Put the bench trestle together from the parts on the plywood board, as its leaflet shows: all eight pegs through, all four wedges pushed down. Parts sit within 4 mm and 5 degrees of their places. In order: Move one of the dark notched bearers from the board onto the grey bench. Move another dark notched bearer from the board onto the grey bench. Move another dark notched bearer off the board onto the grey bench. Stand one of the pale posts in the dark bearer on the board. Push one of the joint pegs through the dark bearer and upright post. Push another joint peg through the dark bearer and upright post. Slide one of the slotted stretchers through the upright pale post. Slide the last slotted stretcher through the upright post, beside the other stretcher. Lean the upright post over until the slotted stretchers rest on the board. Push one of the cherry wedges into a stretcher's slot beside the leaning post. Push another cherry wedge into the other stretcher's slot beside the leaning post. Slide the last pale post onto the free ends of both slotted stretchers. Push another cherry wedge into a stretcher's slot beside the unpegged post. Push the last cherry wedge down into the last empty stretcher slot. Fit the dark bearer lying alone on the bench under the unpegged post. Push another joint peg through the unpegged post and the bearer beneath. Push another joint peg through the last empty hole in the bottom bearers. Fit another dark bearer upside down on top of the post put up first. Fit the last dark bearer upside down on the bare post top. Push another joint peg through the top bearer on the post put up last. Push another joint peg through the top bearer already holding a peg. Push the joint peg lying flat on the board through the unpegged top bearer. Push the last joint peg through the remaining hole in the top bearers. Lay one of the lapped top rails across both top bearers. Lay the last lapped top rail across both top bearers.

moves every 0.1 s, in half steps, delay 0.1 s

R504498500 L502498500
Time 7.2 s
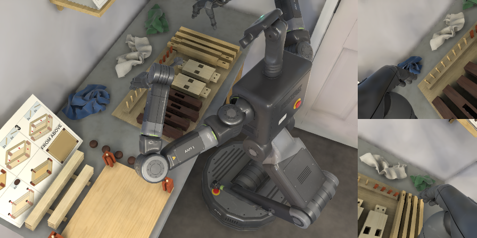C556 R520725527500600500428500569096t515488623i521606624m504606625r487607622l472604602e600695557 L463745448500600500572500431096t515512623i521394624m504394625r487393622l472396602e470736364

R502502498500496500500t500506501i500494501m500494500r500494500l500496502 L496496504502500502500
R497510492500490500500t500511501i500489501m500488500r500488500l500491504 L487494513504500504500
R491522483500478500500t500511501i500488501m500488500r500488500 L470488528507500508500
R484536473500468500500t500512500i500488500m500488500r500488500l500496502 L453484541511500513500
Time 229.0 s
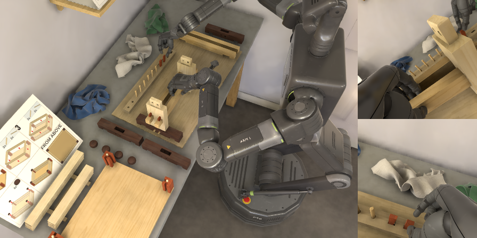C556 R473787543481594471418501557008t515530625i516563625m506543574r490540566l479539560e571709567 L492772471481598508585520451015t515469624i521439625m504438625r488438621l473443608e521748377

R502512500
hold
hold
hold
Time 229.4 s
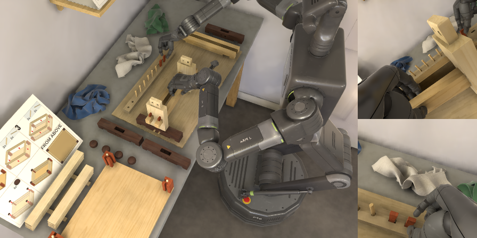C556 R473789543481593470418501557008t515530625i516563625m506543574r490540566l479539560e571711567 L492772470481598508585520451015t515469624i521439625m504438625r488438621l473443608e521748377

Rt500504500i500499501
Rt500506500i500497501
Rt500506500i500496500
Rt500506500i501493500
Rt500505500i501494500
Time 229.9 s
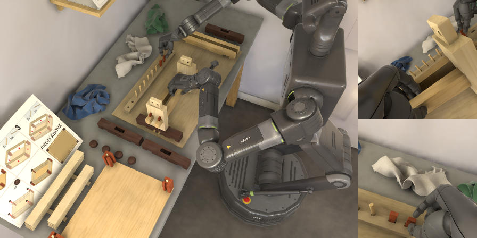C556 R473789543481593470418501557000t515536625i516560626m506543574r490540566l479539560e571711567 L492772471481598508585520451015t515469624i521439625m504438625r488438621l473443608e521748377

Rt500505500i501494500
Rt500503499i500496499
Rt500508497i501492497m500500498r500500498l500500499
Rt501511495i502489495m501500497r500500497l500500497
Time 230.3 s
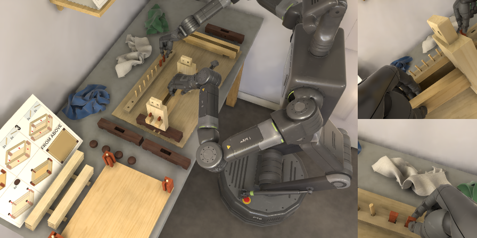C556 R473789543481593470418501557000t515538625i516556627m506543574r490540566l479539560e571711567 L492772471481598508585520451015t515469624i521439625m504438625r488438621l473443608e521748377

Rm501500497r500500497l501500497
Rt501512496i502488496m500500497r500500497
Rm500500497r500500497l501501498
Rm500500497r500500497l500500498
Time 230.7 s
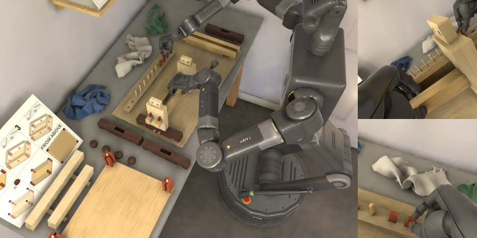C556 R473789543481594470418501557000t515539624i517556626m506543570r490540562l479539556e571711567 L492772471481598508585520451015t515469624i521439625m504438625r488438621l473443608e521748377

hold
R502494498m500500497r500500497l500500498
R502490498
R502480500m500500497r500501497l500501498
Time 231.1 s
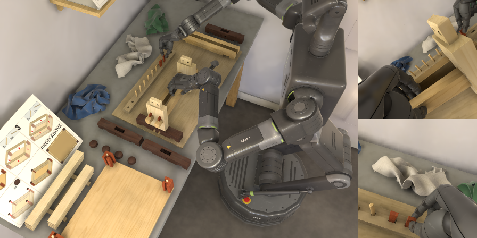C556 R473789543481594470418501557000t515539624i517556626m506543566r490540559l479540554e571710567 L492772471481598508585520451015t515469624i521439625m504438625r488438621l473443608e521748377

R502470500
R504460496500500498500
R505452492t502512497m500501498r499501499l500501499
R515446481496500494500e506466502
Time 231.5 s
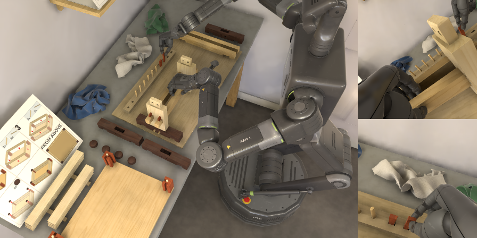C556 R473784543481594470418501557000t515539624i517556626m507543564r490541557l479540552e572708567 L492772471481598508585520451015t515469624i521439625m504438625r488438621l473443608e521749377

R528440466489500489500
R544434445485500481500i501488496m500501500r500502499l500501499
R557428428480500473500
R565426417478500469500
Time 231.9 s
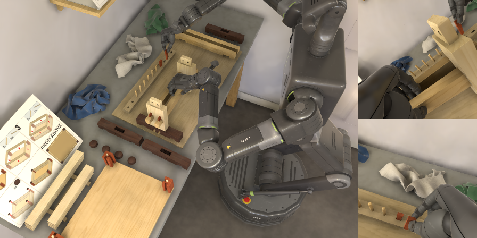C556 R480771535489592463419513557000t515539625i516556626m507545563r490543556l478542551e575699569 L492772471481598508585520451015t515469624i521439625m504438625r488438621l473443608e521749377

R566428415478500469500e510456495
R563438420480500471500
R551454426482500477500
R536478441487500483500
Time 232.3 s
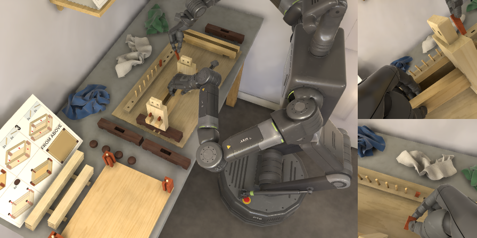C556 R493758519506587451424536554000t515539625i516556626m507545563r490543556l478542551e577692568 L492772470481598508585520451015t515468624i521439625m504438625r488438621l473443608e521748377

R519498457491498489500
R508510473
R503512484
R501508492
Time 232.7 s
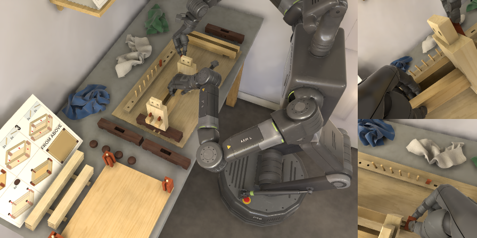C556 R496758511512584447426543551000t515539625i516556626m507545563r490543556l478542551e575693566 L492772470481598508585520451015t515469624i521439625m504438625r488438621l473443608e521748377

hold
hold
hold
R500498498
R500500496500500502500
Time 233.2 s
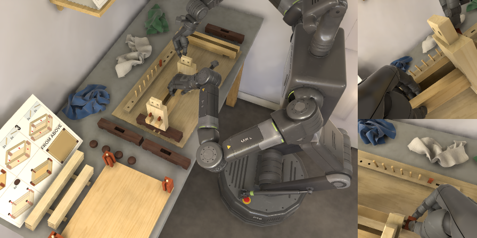C556 R496759510512584447426543551000t515539625i516556626m507545563r490543556l478542551e574693566 L492772470481598508585520451015t515469624i521439625m504438625r488438621l473443608e521748377

R500502494500500506500
R502502494501500508500
R500502496501500508500
R498502498
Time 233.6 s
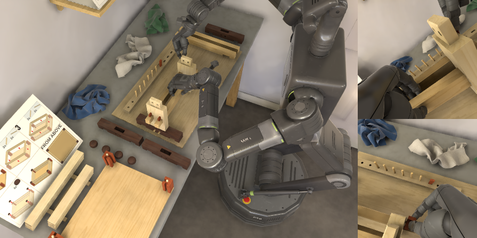C556 R496760509509584447424541551000t515539625i516556626m507545563r490543556l478542551e575693567 L492772470481598508585520451015t515469624i521439625m504438625r488438621l473443608e521748377

R498504500
R498502500502500504500
R502500498505500508500
R508496495509500515500
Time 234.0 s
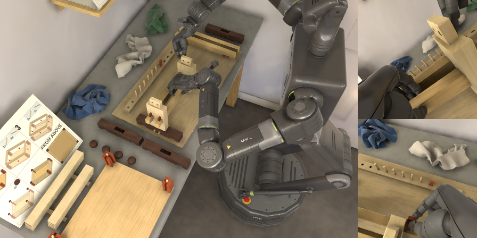C556 R495761509507585448423538551000t515539625i516556626m507545563r490543556l478542551e575693567 L492772470481598508585520451015t515469624i521439625m504438625r488438621l473443608e521748377

R514496493514500523500
R516494493516500527500e514486505
R517496491516500527500e512490505
R517498491516500525500e508494503
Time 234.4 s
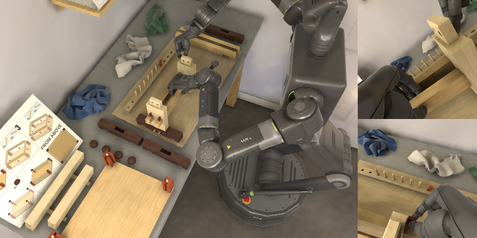C556 R497760509494589455419521554000t516539625i516556626m507545563r490543556l478542551e577691568 L492772470481598508585520451015t515468624i521439625m504438625r488438621l473443608e521748377

R517500491514500525500e506500504
R515500491514500525500
R511502491513500517500
R507504491513500507500
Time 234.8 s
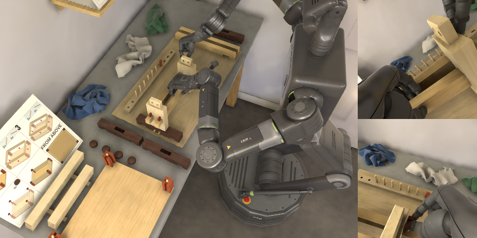C556 R499761507479591464417502555000t516539625i516556626m507545563r490543556l478542551e578692568 L492772470481598508585520451015t515468624i521439625m504438625r488438621l473443608e521749377

R503508492512500499500
R502510494510500495500
R502510496510500495500
R502508496508500495500
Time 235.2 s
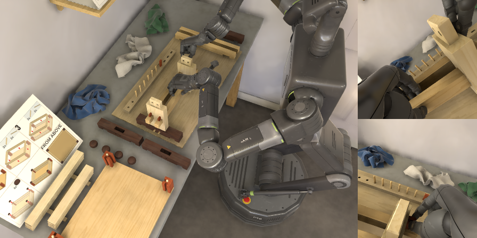C556 R499762506478593470417498555000t516539625i516556626m507545563r490543556l478542551e575691566 L492772470482598508585520451015t515469624i521439625m504438625r488438621l473443608e521749377

R502508498506500498500
R500510498504500498500
R502510498
R502510500500500500500
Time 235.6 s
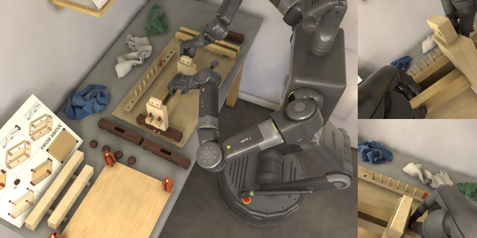C556 R499765506481595475416498555000t515539625i516556626m507545563r490543556l478542551e573692564 L492772470481598508585520451015t515469624i521439625m504438625r488438621l473443608e521749377

R502510500496500502500
R502510502494500504500
R502508500492500505500
R502508500494500504500
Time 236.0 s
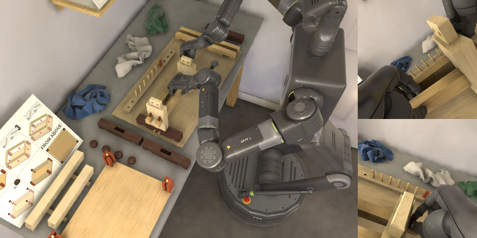C556 R499767506479594472417498555000t516539625i516556626m507545563r490543556l478542551e573694566 L492772470481598508585520451015t515469624i521439625m504438625r488438621l473443608e521749377

R502506500496500502500
hold
R502498500
hold
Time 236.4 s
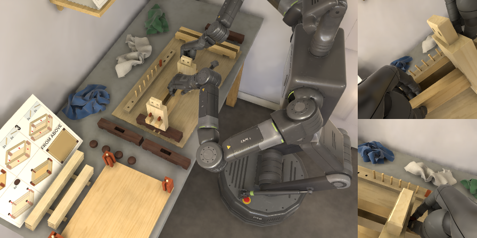C556 R499769506478593470417498555000t516539625i516556626m507545563r490543556l478542551e574696566 L492772470481598508585520451015t515468624i521439625m504438625r488438621l473443608e521749377

hold
Rt501508497i502491497
Rt500502499i500497499
Rt500499500i500501500
Rt500499500i499502500
